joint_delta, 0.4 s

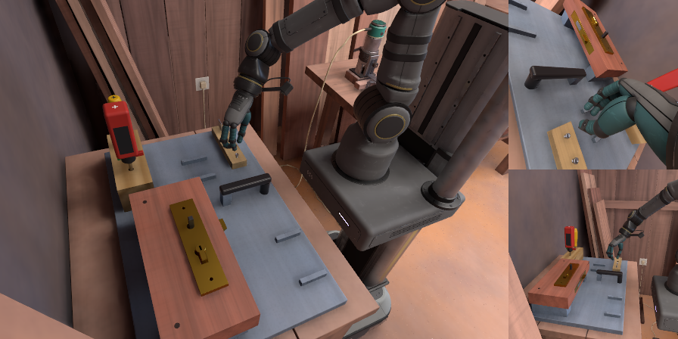R joints 20 -4 -18 131 48 49 -102, 366 -108 944, 1 1 -100, 85 53 1, 17, tips 12 25 104, 20 54 106, 5 55 105. Torso joints 512. Base. Camera 590 432 1420, -33 -64 -69, -92 40 7

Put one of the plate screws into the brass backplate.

R521563474499534514386501t500500500i500500500m500500501 B500500500
